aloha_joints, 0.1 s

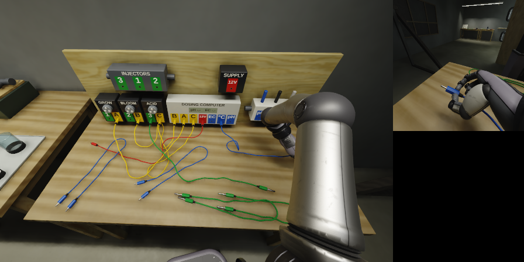R joints 119 29 -7 74 126 84 27, 382 -497 84, -11 -71 -69, -98 17 -2, 2, tips 15 28 90, 17 47 92, 5 38 51, -9 37 46. Torso joints 712. Base. Head -12 48. Camera 128 -18 603, 66 -14 -74, -21 -98 0
[2.079, 0.505, -0.121, 1.287, 2.205, 1.470, 0.476, 0.03, 0.015, 0.028, 0.090, 0.017, 0.047, 0.092, 0.005, 0.038, 0.051, -0.009, 0.037, 0.046, 0.712, 0.000, 0.000, 0.000, -0.209, 0.836]

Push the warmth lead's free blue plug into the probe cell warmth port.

[2.252, 0.463, -0.178, 1.539, 2.007, 1.292, 0.438, 0.00, 0.016, 0.039, 0.084, 0.018, 0.035, 0.085, 0.005, 0.038, 0.052, -0.009, 0.037, 0.046, 0.712, 0.000, 0.000, 0.000, -0.208, 0.836]
